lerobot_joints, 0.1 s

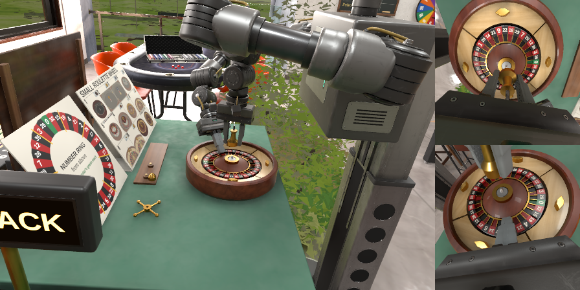R joints 73 38 -102 107 -44 20 37, 382 -96 58, -37 64 -67, 87 49 0, 0. L joints 101 -9 -106 115 -70 2 108, 348 -31 131, 1 0 -100, 97 -26 0, 35. Torso joints 751. Base. Camera 387 861 557, 1 -89 -45, -100 -4 6
{"right_j1.pos": 73.3, "right_j2.pos": 38.5, "right_j3.pos": -101.7, "right_j4.pos": 106.6, "right_j5.pos": -44.0, "right_j6.pos": 20.3, "right_j7.pos": 37.5, "right_grip.pos": 0, "left_j1.pos": 100.7, "left_j2.pos": -9.1, "left_j3.pos": -106.0, "left_j4.pos": 115.1, "left_j5.pos": -69.8, "left_j6.pos": 2.0, "left_j7.pos": 107.9, "left_grip.pos": 32, "t1.pos": 751.3, "forward.pos": 0.0, "left.pos": 0.0, "turn_left.pos": 0.0}

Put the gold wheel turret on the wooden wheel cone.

{"right_j1.pos": 73.4, "right_j2.pos": 38.5, "right_j3.pos": -101.7, "right_j4.pos": 106.6, "right_j5.pos": -44.1, "right_j6.pos": 20.3, "right_j7.pos": 37.4, "right_grip.pos": 0, "left_j1.pos": 99.8, "left_j2.pos": -9.4, "left_j3.pos": -106.7, "left_j4.pos": 114.7, "left_j5.pos": -69.6, "left_j6.pos": 1.2, "left_j7.pos": 107.8, "left_grip.pos": 0, "t1.pos": 751.3, "forward.pos": 0.0, "left.pos": 0.0, "turn_left.pos": 0.0}
